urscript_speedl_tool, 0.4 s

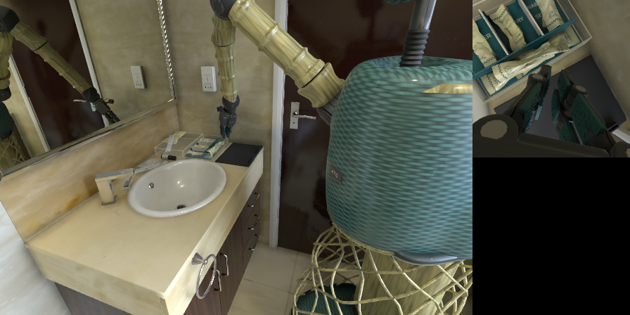R -83 510 1330, -19 89 41, 91 1 42, 13. Base. Camera 634, -2 45 89, 100 4 0

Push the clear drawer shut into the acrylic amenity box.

speedl(in_tool([-0.007, 0.006, -0.003, 0.04, -0.01, -0.09]), a=5)
rq_move(225)
set_base([0.000, 0.000, 0.000])
